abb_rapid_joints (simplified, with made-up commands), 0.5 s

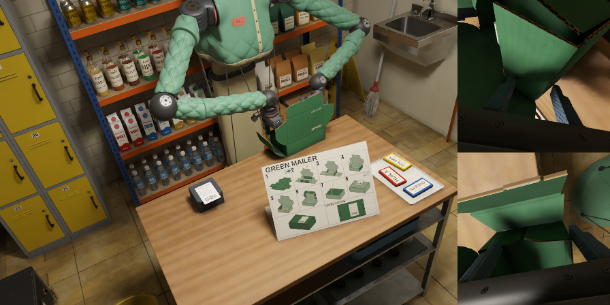R joints 66 42 -107 126 48 -76 1, 508 -93 871, 12 1 -99, -99 -5 -12, 109. L joints 18 57 -64 129 1 -39 105, 543 132 886, 64 -49 -59, -4 75 -66, 57. Torso joints 855. Base. Camera 1904 -828 2058, -74 26 -62, 43 89 -15
T_ROB_R: MoveAbsJ [66.5,41.7,-106.9,126.0,48.1,-75.6,0.7], v10, fine, tool0;
T_ROB_R: g_MoveTo 108.7;
T_ROB_L: MoveAbsJ [18.2,56.7,-64.3,129.1,0.6,-39.4,104.7], v10, fine, tool0;
T_ROB_L: g_MoveTo 56.8;
Set_torso [854.7];
Set_base [0.0,0.0,0.0];

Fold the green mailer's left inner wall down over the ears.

T_ROB_R: MoveAbsJ [66.5,41.6,-106.8,125.7,49.5,-75.6,0.0], v10, fine, tool0;
T_ROB_R: g_MoveTo 108.4;
T_ROB_L: MoveAbsJ [24.1,52.9,-70.0,129.7,2.7,-56.7,95.2], v50, fine, tool0;
T_ROB_L: g_MoveTo 53.8;
Set_base [0.0,-0.1,0.0];
